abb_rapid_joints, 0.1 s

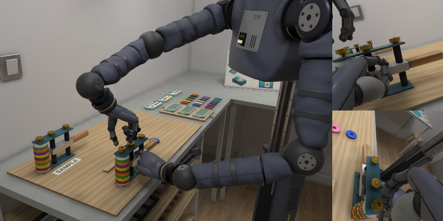R joints 70 -2 -90 44 92 -109 -151, 501 -37 1020, 0 0 -100, -95 -33 0, 30, tips 15 24 124, 24 69 126, 7 69 126, -10 40 66, -21 39 59. L joints 3 12 -34 76 103 -33 -75, 416 -58 893, 3 -69 -73, -64 54 -54, 0, tips 33 -78 94, 29 -110 122, 6 -40 64, -10 -37 59, -22 -38 54. Torso joints 910. Camera 623 767 1423, -29 -89 -35, -96 29 4
T_ROB_R: MoveAbsJ [69.5,-1.8,-89.7,43.6,92.3,-108.6,-151.2], vmax, fine, tool0;
T_ROB_R: g_MoveTo 30.2;
T_ROB_R: Set_thumb [14.8,24.1,124.2];
T_ROB_R: Set_index [23.7,69.2,125.5];
T_ROB_R: Set_middle [6.9,69.4,125.5];
T_ROB_R: Set_ring [-9.7,40.1,66.3];
T_ROB_R: Set_little [-21.1,38.8,59.4];
T_ROB_L: MoveAbsJ [3.1,11.9,-34.2,75.6,102.9,-32.9,-74.7], vmax, fine, tool0;
T_ROB_L: g_MoveTo 0.0;
T_ROB_L: Set_thumb [32.5,-78.3,94.3];
T_ROB_L: Set_index [28.8,-109.9,121.5];
T_ROB_L: Set_middle [5.5,-40.1,63.9];
T_ROB_L: Set_ring [-9.7,-37.3,58.8];
T_ROB_L: Set_little [-22.2,-37.6,54.5];
Set_torso [909.5];

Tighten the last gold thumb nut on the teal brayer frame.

T_ROB_R: MoveAbsJ [69.3,-2.7,-89.9,41.2,91.8,-108.4,-152.6], vmax, fine, tool0;
T_ROB_R: Set_thumb [14.7,24.1,124.0];
T_ROB_R: Set_index [23.7,69.0,125.5];
T_ROB_R: Set_middle [6.8,69.9,125.6];
T_ROB_R: Set_little [-20.9,39.3,59.3];
T_ROB_L: MoveAbsJ [3.9,12.3,-35.8,74.5,100.8,-31.7,-72.1], vmax, fine, tool0;
T_ROB_L: Set_thumb [32.9,-78.1,94.3];
T_ROB_L: Set_index [21.9,-83.6,127.0];
T_ROB_L: Set_middle [5.6,-40.1,63.8];
T_ROB_L: Set_ring [-9.7,-37.4,58.6];
T_ROB_L: Set_little [-21.6,-36.8,54.8];
